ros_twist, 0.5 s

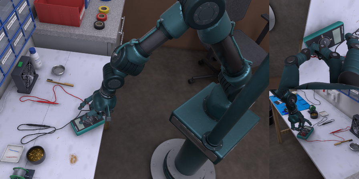R 324 480 823, 12 19 -97, 46 86 22, 0, tips 0 -8 143, 35 78 145, 12 0 143, -12 10 146, -35 78 145. Camera -127 763 1654, 43 -46 -77, -64 -76 9

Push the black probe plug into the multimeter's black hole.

twist: {linear: {x: 0.000, y: 0.000, z: -0.032}, angular: {x: 0.00, y: 0.00, z: 0.00}}
gripper: {position: 0.000}
thumb: {thumb_x: 0.000, thumb_y: 0.000, thumb_z: 0.000}
index: {index_x: 0.000, index_y: 0.000, index_z: 0.000}
middle: {middle_x: 0.000, middle_y: 0.000, middle_z: 0.000}
ring: {ring_x: 0.000, ring_y: 0.000, ring_z: 0.000}
little: {little_x: 0.000, little_y: 0.000, little_z: 0.000}
